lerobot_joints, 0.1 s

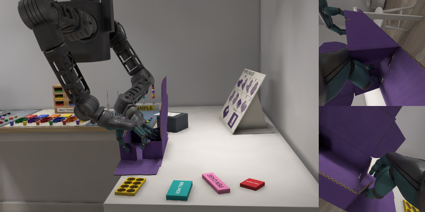R joints 11 102 -83 119 104 37 -21, 294 -455 59, 29 9 -95, 95 7 29, 42, tips 15 18 124, 21 75 125, 4 76 126, -12 77 122. L joints 33 -1 -100 87 -25 -61 13, 333 -215 24, 78 11 -62, -9 99 5, 0, tips 16 -35 122, 21 -48 125, 4 -46 123, -12 -44 120. Torso joints 513. Base. Camera 565 -1689 422, -14 98 -17, 99 13 -5
{"right_j1.pos": 11.3, "right_j2.pos": 101.6, "right_j3.pos": -83.4, "right_j4.pos": 119.2, "right_j5.pos": 104.3, "right_j6.pos": 37.4, "right_j7.pos": -20.7, "right_grip.pos": 44, "right_thumb_x.pos": 14.9, "right_thumb_y.pos": 18.4, "right_thumb_z.pos": 124.2, "right_index_x.pos": 21.4, "right_index_y.pos": 75.2, "right_index_z.pos": 125.0, "right_middle_x.pos": 4.2, "right_middle_y.pos": 75.8, "right_middle_z.pos": 125.7, "right_ring_x.pos": -12.3, "right_ring_y.pos": 76.9, "right_ring_z.pos": 121.9, "left_j1.pos": 32.8, "left_j2.pos": -0.9, "left_j3.pos": -100.3, "left_j4.pos": 87.3, "left_j5.pos": -24.8, "left_j6.pos": -61.5, "left_j7.pos": 12.8, "left_grip.pos": 0, "left_thumb_x.pos": 16.5, "left_thumb_y.pos": -35.4, "left_thumb_z.pos": 122.1, "left_index_x.pos": 20.9, "left_index_y.pos": -48.1, "left_index_z.pos": 124.8, "left_middle_x.pos": 3.9, "left_middle_y.pos": -45.7, "left_middle_z.pos": 123.4, "left_ring_x.pos": -12.2, "left_ring_y.pos": -43.7, "left_ring_z.pos": 119.9, "t1.pos": 513.3, "forward.pos": 0.0, "left.pos": 0.0, "turn_left.pos": 0.0}

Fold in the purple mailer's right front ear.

{"right_j1.pos": 11.7, "right_j2.pos": 101.8, "right_j3.pos": -82.1, "right_j4.pos": 120.3, "right_j5.pos": 108.8, "right_j6.pos": 33.9, "right_j7.pos": -24.4, "right_grip.pos": 43, "right_thumb_x.pos": 15.9, "right_thumb_y.pos": 18.5, "right_thumb_z.pos": 124.1, "right_index_x.pos": 21.4, "right_index_y.pos": 75.3, "right_index_z.pos": 124.9, "right_middle_x.pos": 4.2, "right_middle_y.pos": 75.6, "right_middle_z.pos": 125.7, "right_ring_x.pos": -12.2, "right_ring_y.pos": 76.8, "right_ring_z.pos": 121.9, "left_j1.pos": 32.6, "left_j2.pos": -1.0, "left_j3.pos": -100.4, "left_j4.pos": 87.3, "left_j5.pos": -24.8, "left_j6.pos": -61.6, "left_j7.pos": 12.8, "left_grip.pos": 0, "left_thumb_x.pos": 18.5, "left_thumb_y.pos": -61.1, "left_thumb_z.pos": 110.7, "left_index_x.pos": 18.6, "left_index_y.pos": -28.6, "left_index_z.pos": 114.4, "left_middle_x.pos": 4.8, "left_middle_y.pos": -39.7, "left_middle_z.pos": 119.9, "left_ring_x.pos": -11.9, "left_ring_y.pos": -42.6, "left_ring_z.pos": 119.2, "t1.pos": 513.1, "forward.pos": -0.1, "left.pos": 0.0, "turn_left.pos": 0.0}
